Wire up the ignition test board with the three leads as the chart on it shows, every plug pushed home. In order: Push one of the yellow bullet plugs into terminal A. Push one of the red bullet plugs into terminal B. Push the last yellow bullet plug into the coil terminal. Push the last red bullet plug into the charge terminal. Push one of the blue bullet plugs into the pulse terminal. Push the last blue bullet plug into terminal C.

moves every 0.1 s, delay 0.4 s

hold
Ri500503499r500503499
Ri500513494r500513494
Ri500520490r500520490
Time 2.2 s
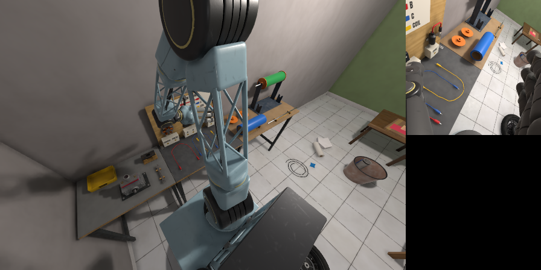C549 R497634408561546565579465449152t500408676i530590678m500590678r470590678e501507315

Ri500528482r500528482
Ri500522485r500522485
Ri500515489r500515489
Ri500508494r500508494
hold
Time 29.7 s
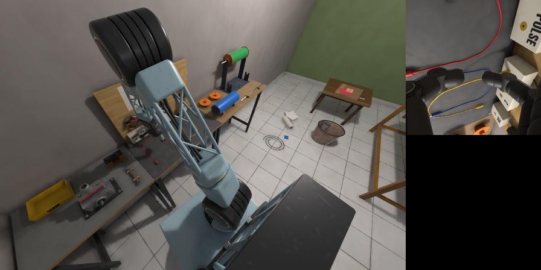C549 R419681405490592538437464569025t500475658i530616665m500523660r470625657e465523324

R498499475492530497500
R500500475491530498500
R500501474491529499500
R500503474491529500500
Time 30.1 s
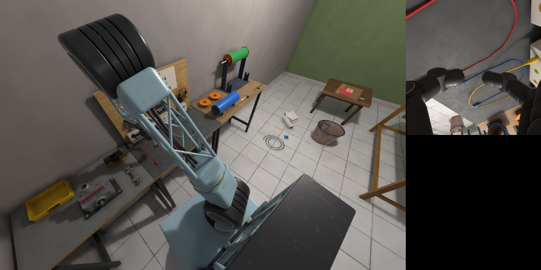C549 R420680394511595530469475592025t500475658i530616665m500523660r470625657e457524316

R500507472491529501500
R500511471491529502500
R500517470491528502500
R500524469492527503500
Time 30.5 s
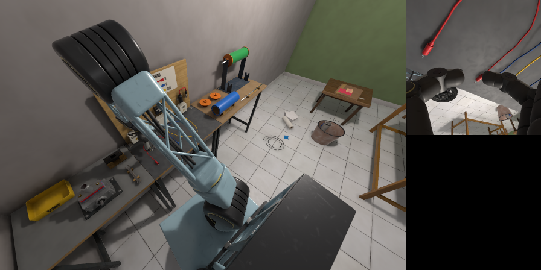C549 R420680385521597515505484599025t500475658i530616665m500523660r470625657e454526315

R500527473494521503500
R500525480496514503500
R500516488497508502500
hold
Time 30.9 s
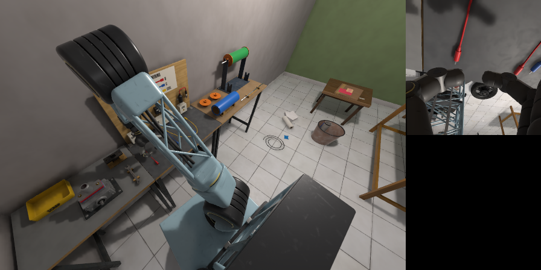C549 R420685371521597492549497587025t500475658i530616665m500523660r470625657e452528317

R500501499
hold
hold
R500505501
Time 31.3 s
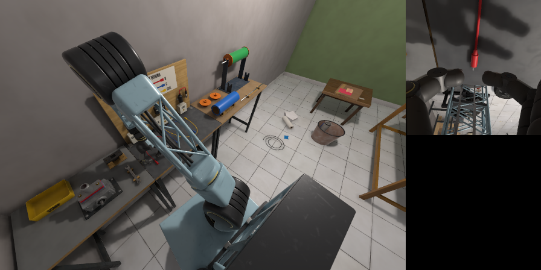C549 R420693363516597484564502577025t500475658i530616665m500523660r470625657e449532321

R500512502
R500519503
R500522503
R501520502
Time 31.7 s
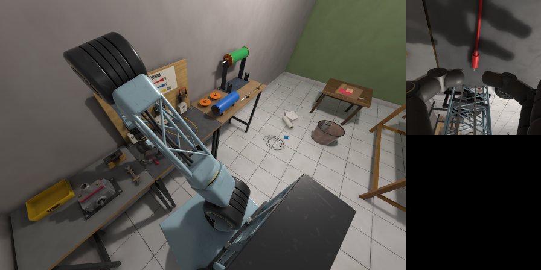C549 R420694363516597483565503576025t500475658i530616665m500523660r470625657e449532321

R501517501
R500513500i500506495
R500513499i500506495
R501512500i500505495
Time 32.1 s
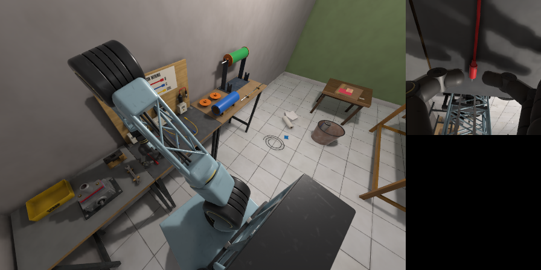C549 R420702364516597483565503576025t500475658i530616665m500523660r470625657e446536325

Ri500504496
Ri500504496
Ri500501499m500499500
Rt500502500i500498502m500496499r500497503
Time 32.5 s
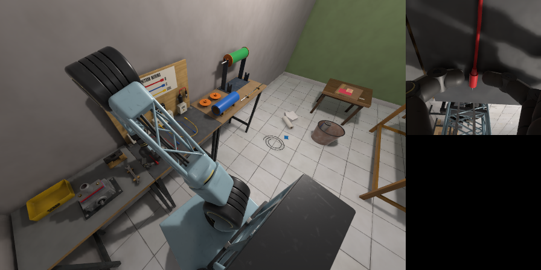C549 R419706364517598486565500576025t500475658i530622659m500523660r470625657e442539325

Rt500507497i500494505m500487495r500495504
Rt500514494i500492507m500478489r500493506
Rt500518491i500491508m500474484r500492506
Rt500516492i500493506m500480488r500492506
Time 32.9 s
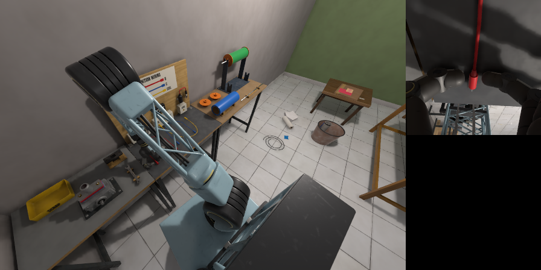C549 R419706364516598486564500576024t500475657i530626656m500522659r470625657e442539325

Rt500516492i500493506m500478487r500492506
Rt500517492i500491507m500477487r500492505
R501501501i500493506m500476485r500492505
R501497500t500517491m500475484r500492505
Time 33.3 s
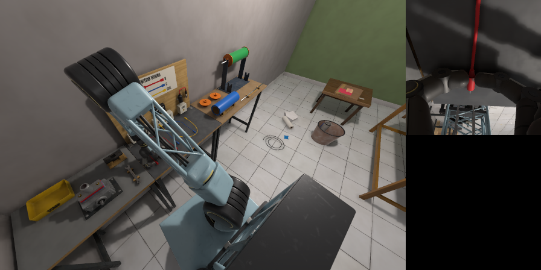C549 R419707364517598487565499576007t500482655i530626656m500512655r470617663e441540325

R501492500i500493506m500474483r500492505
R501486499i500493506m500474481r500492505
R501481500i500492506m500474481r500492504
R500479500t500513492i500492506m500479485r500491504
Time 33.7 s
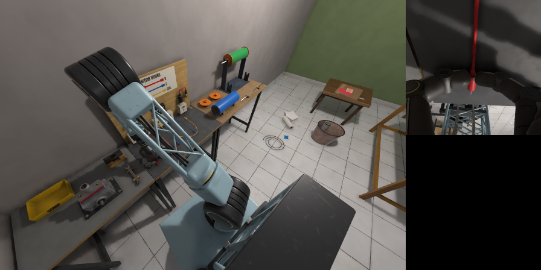C549 R420706365517598486565499576005t500484656i530625657m500512658r470609668e442539325

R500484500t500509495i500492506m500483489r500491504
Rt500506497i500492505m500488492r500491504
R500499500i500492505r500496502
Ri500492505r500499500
